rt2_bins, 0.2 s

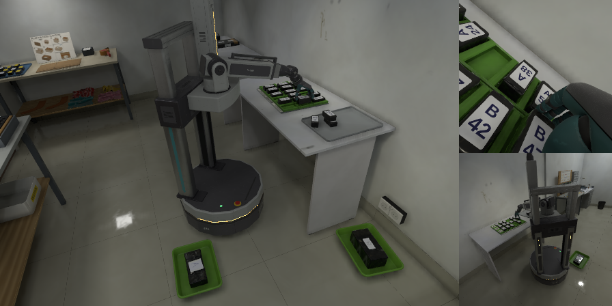R 497 401 787, 0 0 -100, 80 60 0, 87, tips 15 -2 123, 21 101 120, 4 98 123, -13 99 120, -28 96 101. Base. Camera 701 -1399 1587, -33 75 -57, 93 35 -8

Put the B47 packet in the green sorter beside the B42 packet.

0 128 128 124 128 128 128 58 128 128 128 128 128 128 128 128 128 128 128 128 128 128 128 128 128 128
